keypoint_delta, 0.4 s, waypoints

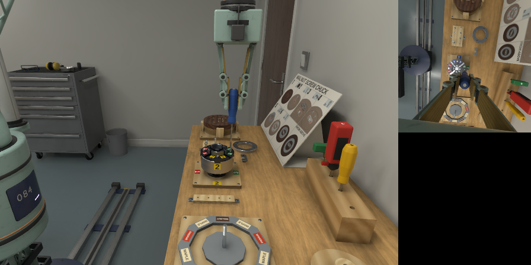R 100 188 710, 0 100 0, 100 0 -8, 25. Camera 432, 0 38 93, 100 0 0

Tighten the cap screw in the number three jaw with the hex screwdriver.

R500499500530500485473500514
